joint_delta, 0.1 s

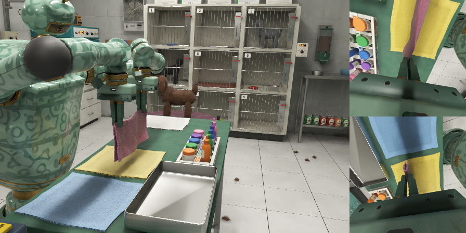R joints 121 25 -91 118 -107 107 -30, 395 -56 178, 1 0 -100, -100 1 -1, 6. L joints 105 40 -73 125 149 -130 44, 397 143 180, 0 0 -100, -100 0 0, 4. Torso joints 237. Base. Camera 798 -901 430, -25 94 -24, 97 26 3

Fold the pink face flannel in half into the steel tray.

R501496500498500501501501 L499504502502500500498496 B506459497
